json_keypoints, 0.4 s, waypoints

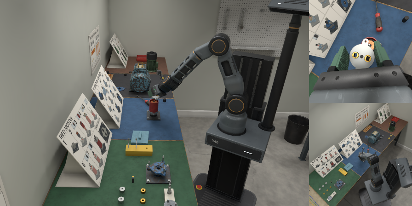R 69 -497 192, -30 -72 -63, -92 39 0, 60. Base. Camera 1317 209 840, -78 -44 -45, -51 86 4
{"arm": {"points": [105.2, -410.1, 266.9, 106.1, -512.1, 192.0, 32.2, -481.0, 191.7]}, "base": [0.0, 0.0, 0.000]}

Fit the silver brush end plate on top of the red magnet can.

{"arm": {"points": [121.1, -409.6, 252.4, 99.0, -499.0, 167.8, 42.3, -457.6, 168.0]}, "base": [0.0, 0.0, 0.001]}
